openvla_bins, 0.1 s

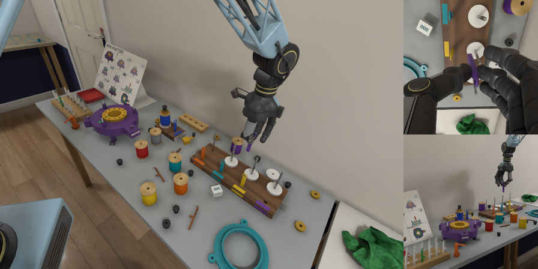R 172 10 674, -3 73 68, 65 -50 57, 3, tips 0 -9 173, 30 26 178, 0 17 176, -30 26 178. Base. Camera 645, 8 -77 -63

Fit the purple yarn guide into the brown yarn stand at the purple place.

138 139 115 128 128 128 0 128 128 128 128 128 128 128 128 128 128 128 128 128 128 128
